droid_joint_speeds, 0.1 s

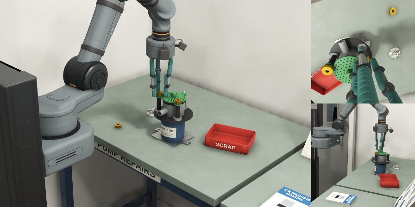R joints -14 11 22 106 -16 61 141, 557 58 179, 0 0 -100, -43 90 1, 33. Torso joints 819. Base. Camera -686 -1116 912, 66 63 -42, 70 -72 2

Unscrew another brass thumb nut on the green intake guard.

[0.15, -0.24, -0.01, 0.01, -0.01, 0.00, -0.98, 0.87, 0.000, 0.000, 0.000, 0.00]
